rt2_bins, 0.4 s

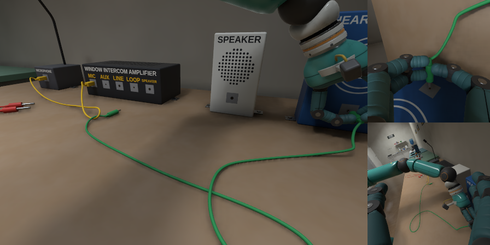R 482 -215 343, 19 98 -7, 94 -20 -29, 126, tips 0 -75 146, 12 74 147, -12 74 147. L 586 -142 41, 3 -58 -82, 4 82 -58, 3, tips 0 12 131, 12 -7 132, -12 -9 132. Base. Head 23 24. Camera 187 36 170, 84 35 -41, 39 -92 0

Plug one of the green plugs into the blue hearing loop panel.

0 128 128 128 128 128 128 0 128 128 128 128 128 128 128 128 128 136 127 127 128 128 128 255 128 128 128 128 128 128 128 128 128 128 128 128 128 128
